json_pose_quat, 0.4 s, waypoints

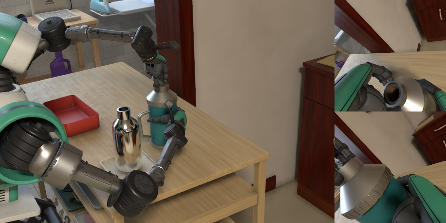R 601 115 115, -16 97 -21, 99 16 1, 96, tips 16 -10 123, 22 106 124, 5 101 127, -11 101 123, -28 99 105. L 599 117 232, -1 -1 -100, -73 -69 1, 47, tips 14 -16 124, 24 -79 125, 6 -77 125, -10 -41 57, -22 -42 51. Base. Camera -106 -1211 834, 43 79 -42, 86 -50 -6
{"right": {"position": [0.601, 0.115, 0.115], "rotation": [0.477, -0.502, -0.594, -0.409], "gripper": 0.096, "thumb": [0.016, -0.010, 0.123], "index": [0.022, 0.106, 0.124], "middle": [0.005, 0.101, 0.127], "ring": [-0.011, 0.101, 0.123], "little": [-0.028, 0.099, 0.105]}, "left": {"position": [0.599, 0.117, 0.232], "rotation": [0.007, 0.918, -0.396, -0.002], "gripper": 0.047, "thumb": [0.014, -0.016, 0.124], "index": [0.024, -0.079, 0.125], "middle": [0.006, -0.077, 0.125], "ring": [-0.010, -0.041, 0.057], "little": [-0.022, -0.042, 0.051]}, "base": [0.000, 0.000, 0.000]}

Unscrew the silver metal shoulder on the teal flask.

{"right": {"position": [0.601, 0.115, 0.112], "rotation": [0.477, -0.503, -0.595, -0.407], "gripper": 0.084, "thumb": [0.013, 0.019, 0.125], "index": [0.021, 0.080, 0.129], "middle": [0.005, 0.088, 0.127], "ring": [-0.011, 0.094, 0.124], "little": [-0.028, 0.100, 0.105]}, "left": {"position": [0.602, 0.116, 0.233], "rotation": [0.002, 0.999, -0.048, -0.001], "gripper": 0.032, "thumb": [0.015, -0.026, 0.123], "index": [0.023, -0.075, 0.125], "middle": [0.006, -0.073, 0.124], "ring": [-0.010, -0.043, 0.056], "little": [-0.021, -0.042, 0.051]}}
